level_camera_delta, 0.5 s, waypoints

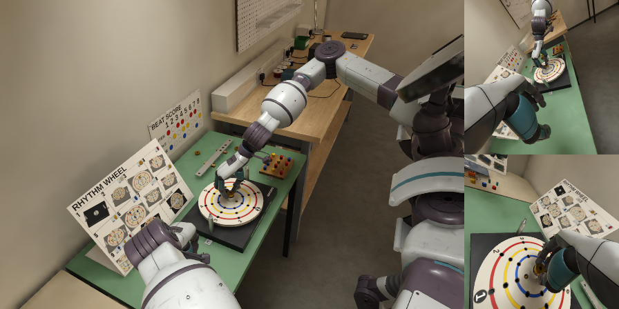R -35 825 872, 0 100 1, -96 1 -27, 10, tips 15 44 151, 35 78 155, 8 71 153. L -145 708 482, -1 100 0, -5 0 -100, 42, tips 22 -27 153, 34 -89 154, 9 -89 154. Base. Camera 923, -2 60 80, 100 4 0

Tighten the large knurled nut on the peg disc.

R500499499501517500490t519526490i495482493m500491496 L500500500t500500500i500500500m500499500 B500500500
